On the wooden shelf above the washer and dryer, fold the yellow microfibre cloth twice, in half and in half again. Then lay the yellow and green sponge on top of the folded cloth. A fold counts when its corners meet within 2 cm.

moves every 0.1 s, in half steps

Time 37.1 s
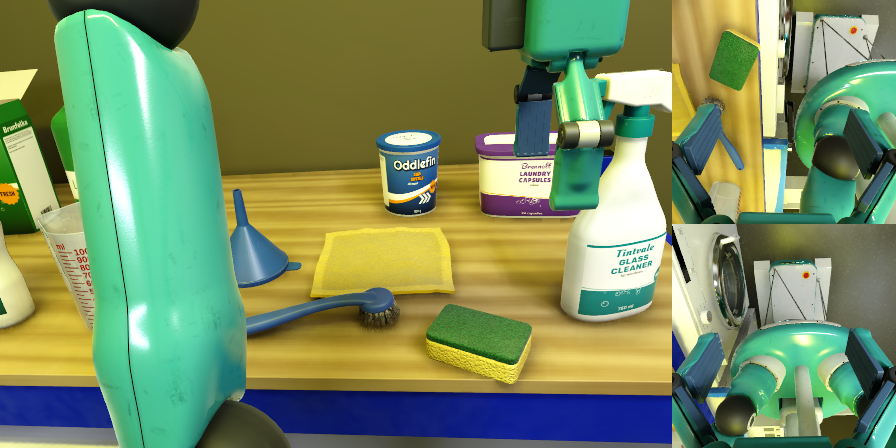C525 R562531259500600500490500401096e508505224 L534533332500600500490500401096e465495336

R500498500 L500498500500500500460
L499504514500492500460
L497514538500478500460
L494526562500462500460
L493534578500452500463
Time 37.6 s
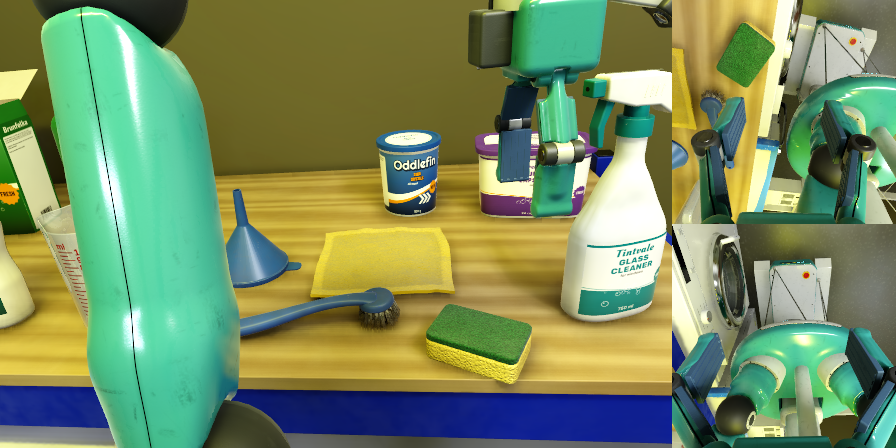C525 R562531259500600500490500401096e508505224 L533537341500600500509500400056e464495335

L494538586500446500500
L494538590502444500500
L494540592502444500500
L494540592502444500500
L494540590502444500500
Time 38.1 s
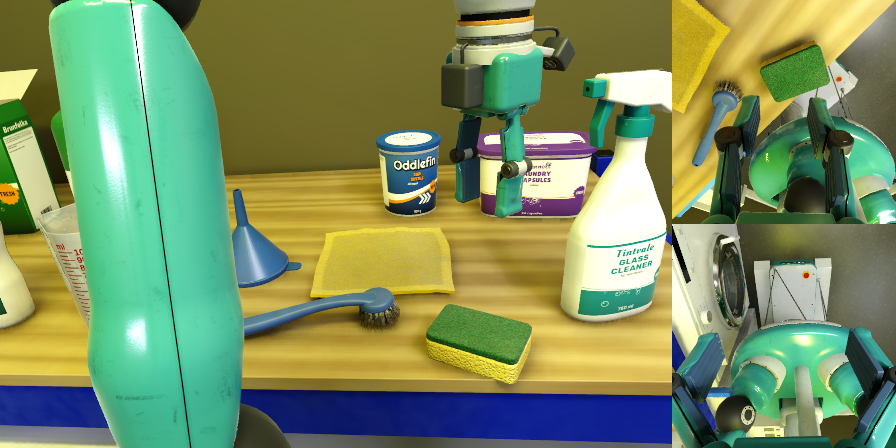C525 R562531259500600500490500401096e508505224 L532549365500600499557499418040e468493332

L494538590502444500500
L494538592502442500500
L494540592502442500500
L494540592502444500500
L496540592502444500500
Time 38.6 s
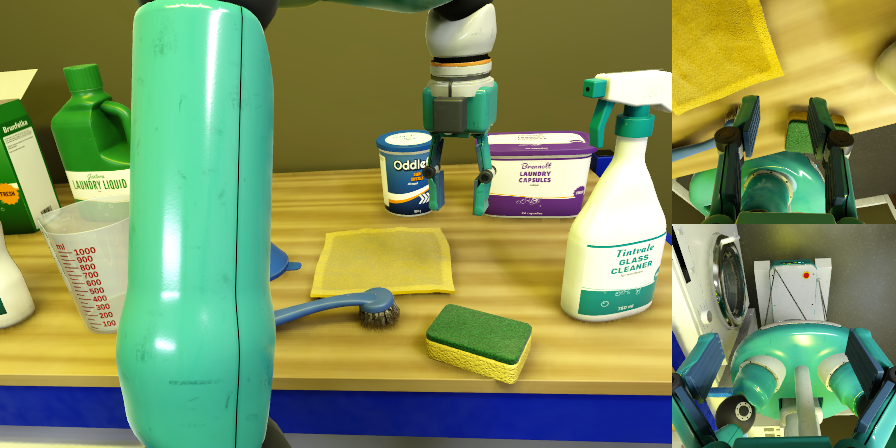C525 R562531259500600500490500401096e508505224 L530560389500600499590500457040e479496338

L496544588502446500500
L496550584502448500500
L495552566502458500500
L497550542502474500500
L501534520502488498500
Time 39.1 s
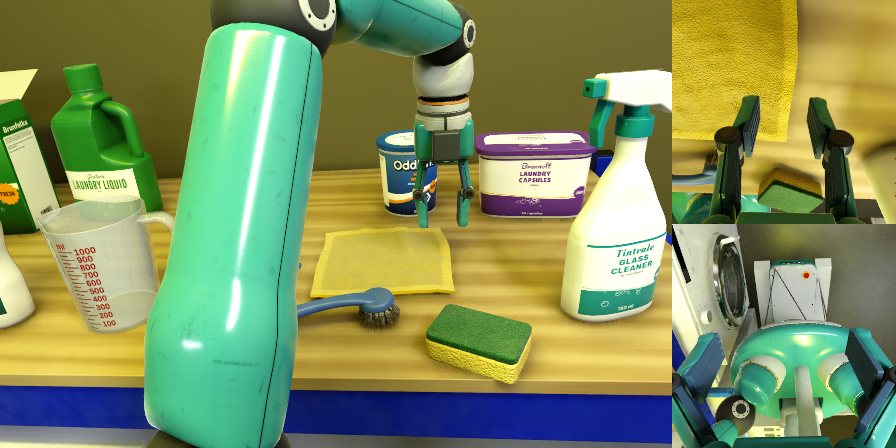C525 R562531259500600500490500401096e508505224 L529573406500600499600500492040e487502349

L500514506
hold
hold
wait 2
L500496500
L500494500
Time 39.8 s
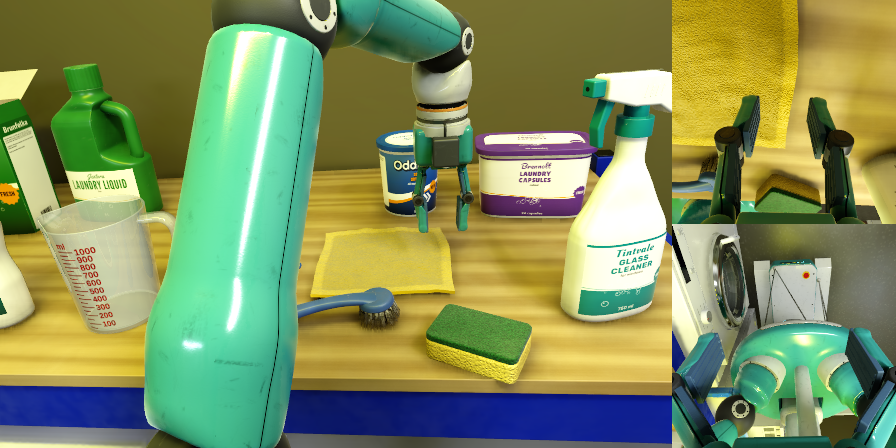C525 R562531259500600500490500401096e508505224 L529574407500600500600500493040e487503349

hold
hold
L500502500
L500522500
L500542500500498500500
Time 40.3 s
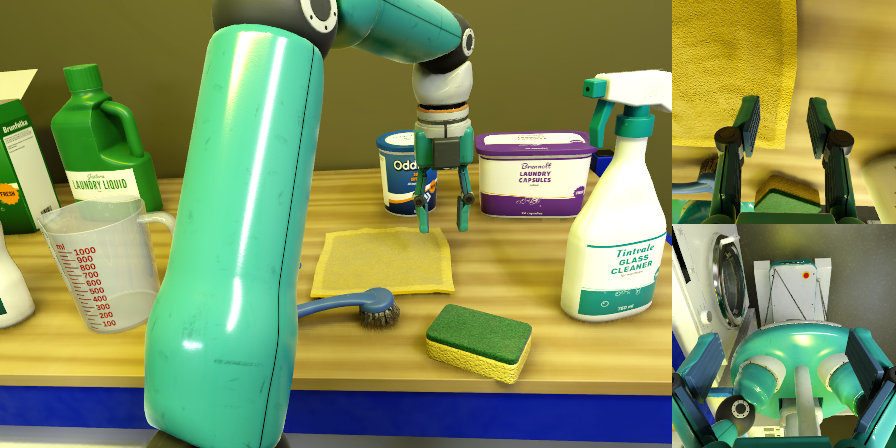C525 R562531259500600500490500401096e508505224 L529575407500600500600500493040e487503350

L500548502
L500542500
L500532500
L498524500
L498514500
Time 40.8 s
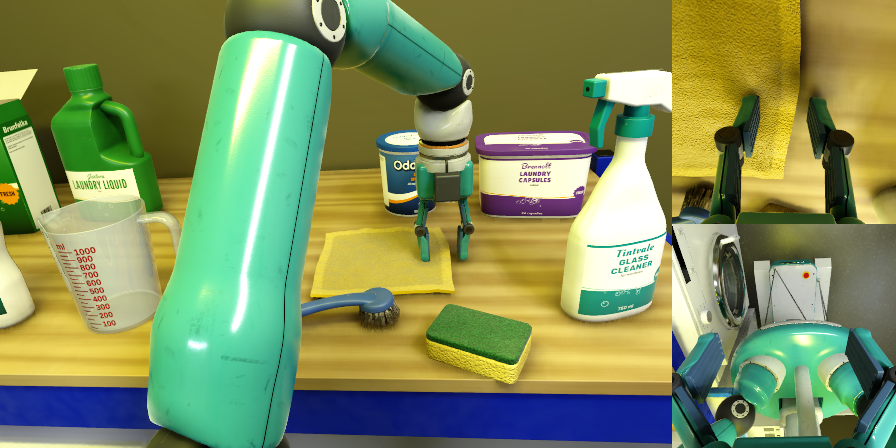C525 R562531259500600500490500401096e508505224 L529586407500600500600500494040e489505352

hold
hold
hold
L502504500498500500460
hold
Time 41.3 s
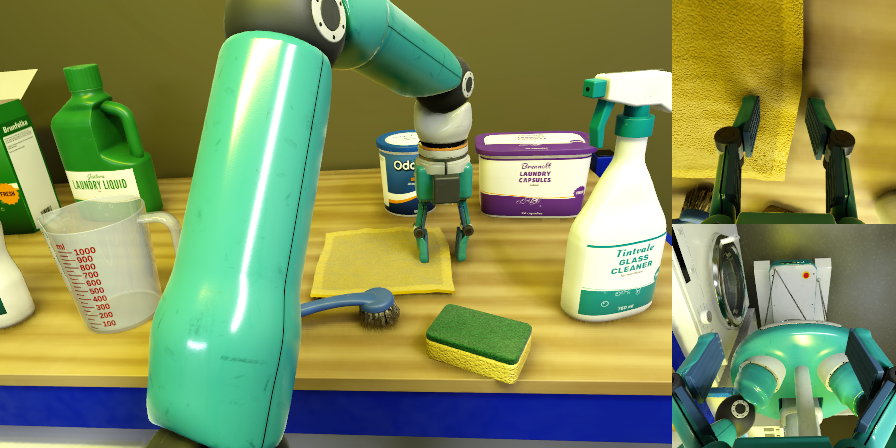C525 R562531259500600500490500401096e508505224 L529586407500600500600500494040e489505352

hold
hold
R500498502
hold
hold
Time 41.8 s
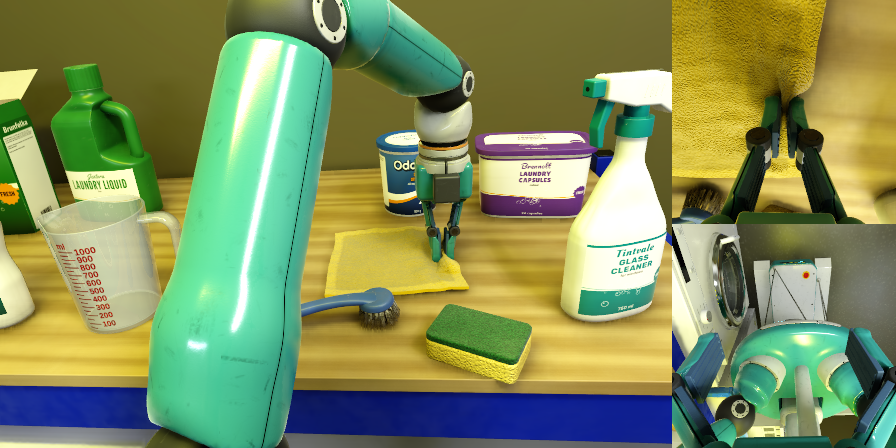C525 R562531259500600500490500401096e508505224 L529586407500600500600500494005e489505352

hold
L498492498
L494470500
L482450501
L468438500
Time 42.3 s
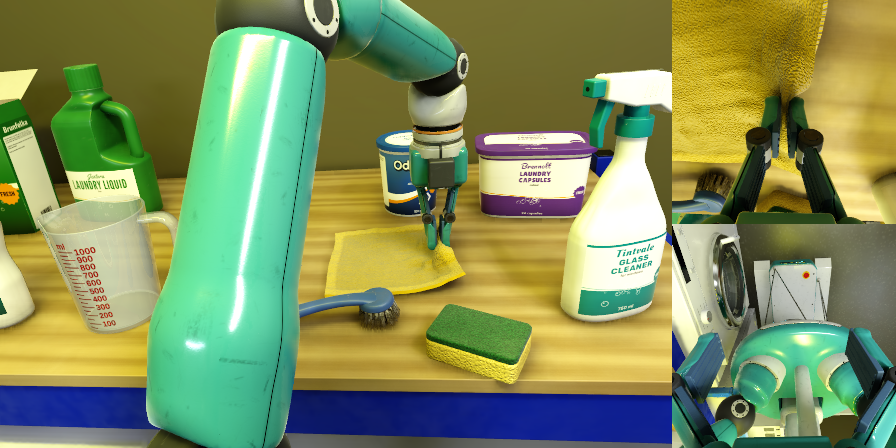C525 R562531259500600500490500401096e508505224 L527579407500600500600500494005e487503350

L454444501500498500500
L444458502
L438472504500498500500
L434484503
L430496503500498502500
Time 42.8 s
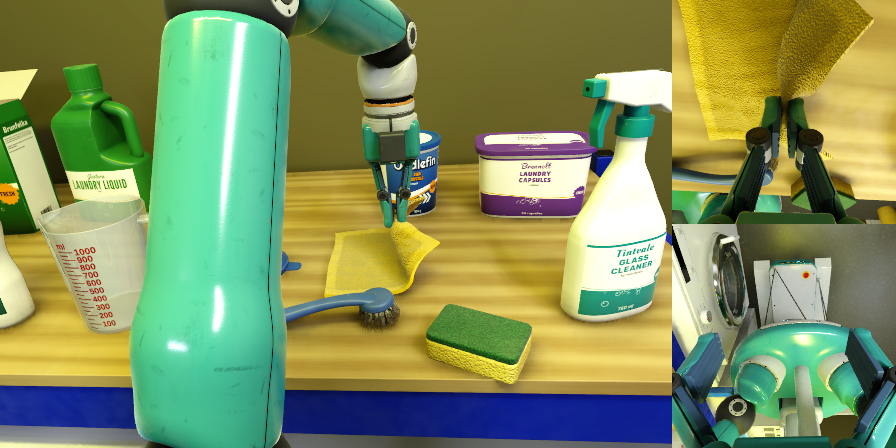C525 R562531259500600500490500401096e508505224 L513571407501600500600499495005e481499344

L432508501500496502500
L436522502
L442534502
L452542503500498500500
L468546502
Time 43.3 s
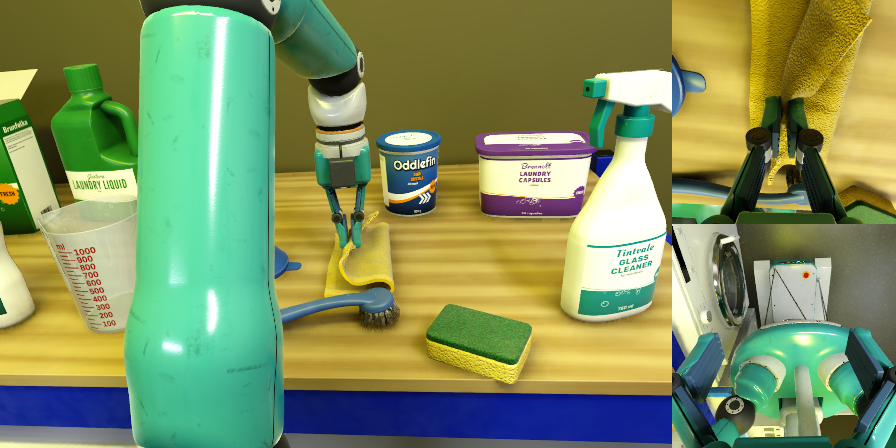C525 R562531259500600500490500401096e508505224 L496580408501600500600499498005e478498342

L482536501
hold
L498500500
hold
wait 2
L500498500500500500536
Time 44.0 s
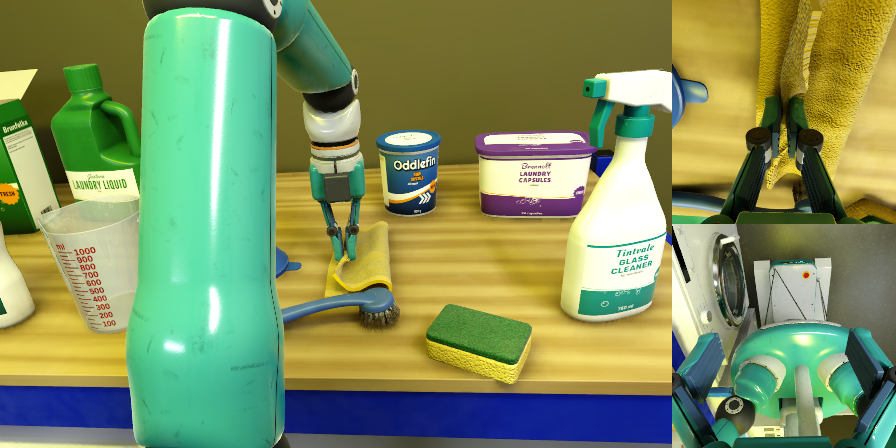C525 R562531259500600500490500401096e508505224 L494583408500600500600500498005e478498343

hold
hold
hold
hold
hold
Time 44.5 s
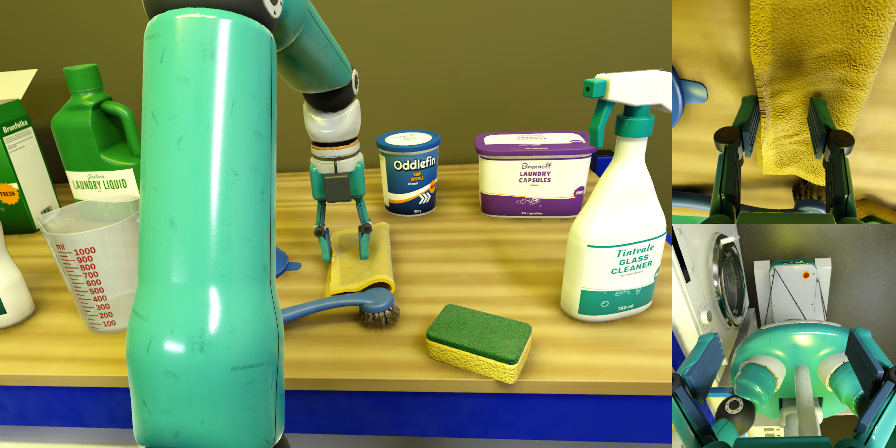C525 R562531259500600500490500401096e508505224 L494583408500600500600500498041e478498343

L496484502500498500500
L492458501
L493448508500486500500
L501464518500464500500
L506486526500450500500
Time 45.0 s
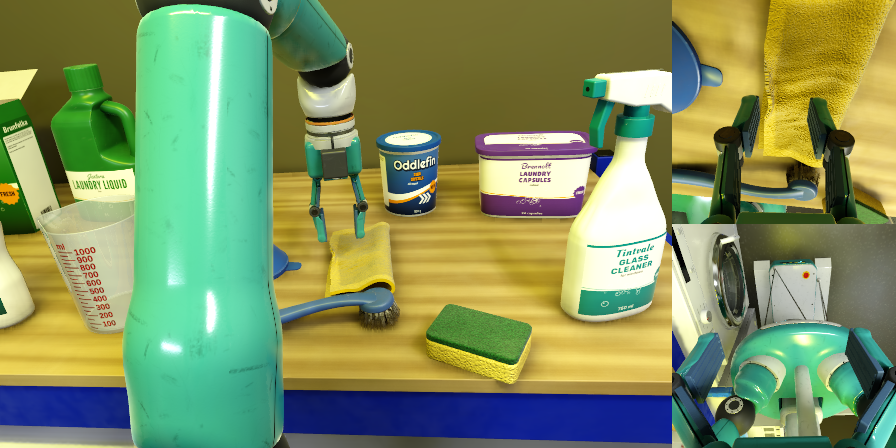C525 R562531259500600500490500401096e508505224 L494575410500600500599500511041e478498343

L510496529500446500500
L510498527500446500500
L510498527500446500500
L510500529500444500500
L510500529500444500500
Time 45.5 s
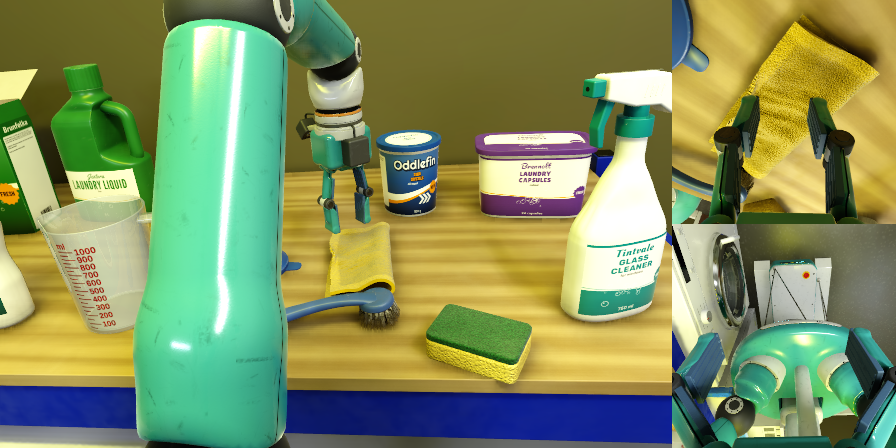C525 R562531259500600500490500401096e508504224 L496575417500600500582500558041e479501349

L510500527500446500500
L510498527500446500500
L510498527500444500500
L510498527502444500500
L510498527502446500500
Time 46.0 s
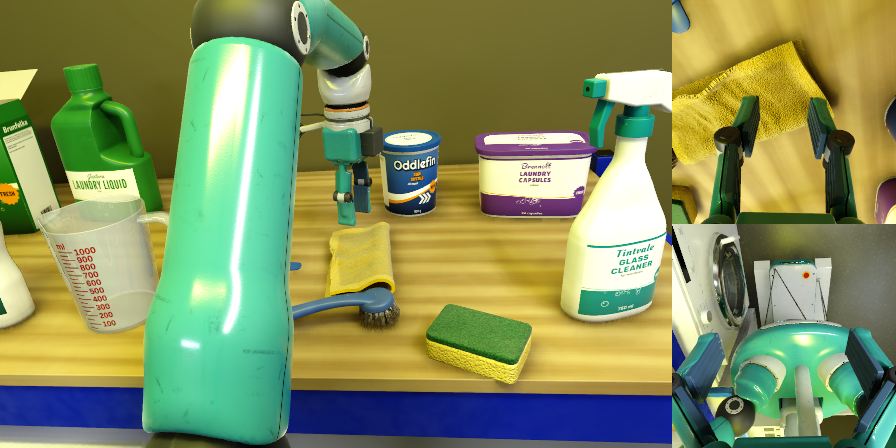C525 R562531259500600500490500401096e508504224 L499575425500600500543500590041e481506356

L510498527500448500500
L508500523500454500500
L507500519500464500500
L503498510500478500500
hold
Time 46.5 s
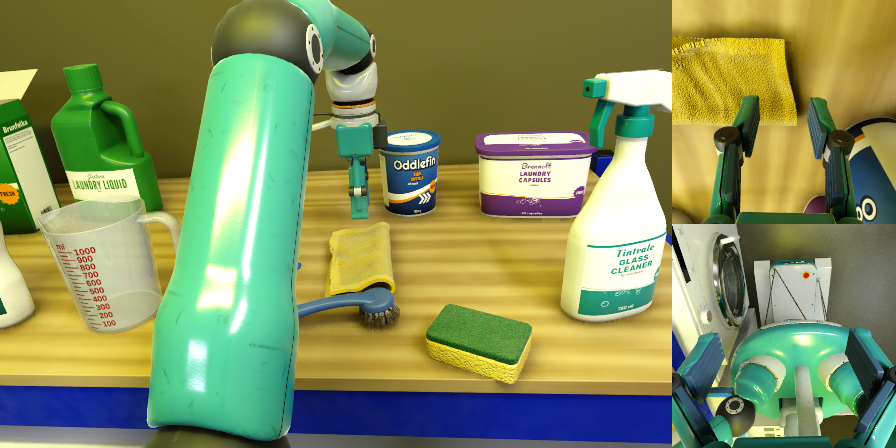C525 R562531259500600500490500401096e508505224 L501575430500600500507500600041e483510361

hold
L498518498
L498536496
L498540496
L500534496
